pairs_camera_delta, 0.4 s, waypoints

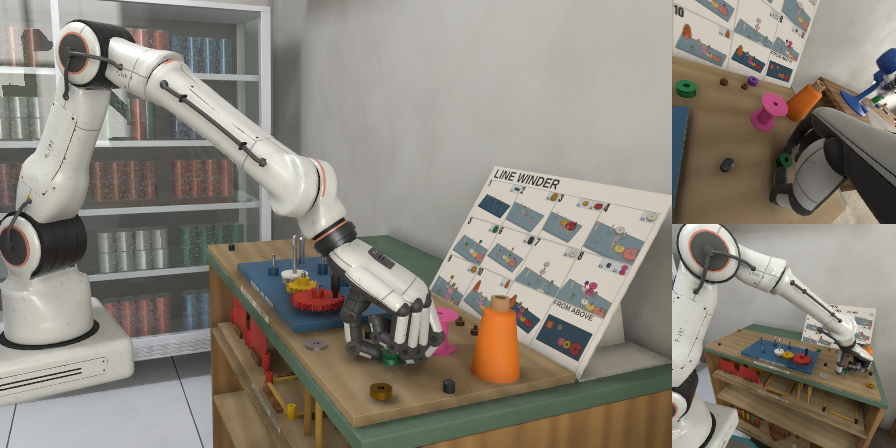R 79 207 883, -2 98 20, 95 8 -29, 12, tips 24 43 154, 25 90 156, 9 61 103, -14 57 92, -30 56 83. Base. Camera 389, 2 -98 -20

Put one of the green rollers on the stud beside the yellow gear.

position x=+0 y=-1 z=+0 rotation rx=+0.0 ry=+0.0 rz=+0.1 grip=-12 thumb thumb_x=+0 thumb_y=+6 thumb_z=-2 index index_x=+1 index_y=-6 index_z=-1 middle middle_x=+0 middle_y=+0 middle_z=-8 ring ring_x=+0 ring_y=+0 ring_z=-7 little little_x=+1 little_y=+1 little_z=-5 | base forward=+0 left=+0 turn_left=+0.0
